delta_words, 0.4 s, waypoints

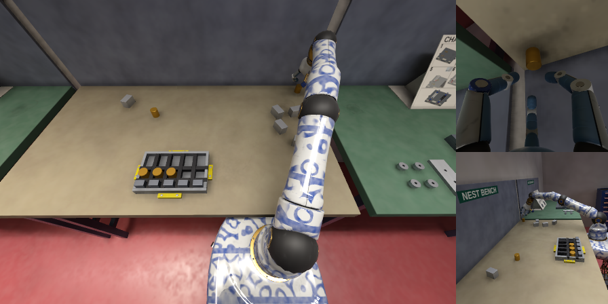R 378 472 779, 17 84 52, -61 -33 72, 50, tips 0 -33 146, 28 17 146, -29 16 147. Base. Head 0 55. Camera 1416, 0 82 57, 100 0 0

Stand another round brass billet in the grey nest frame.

R left 7 down 43 away 3 tipnear 2 tipleft 1 close 1t500501500i500500500m500500500 B500500500 E499500
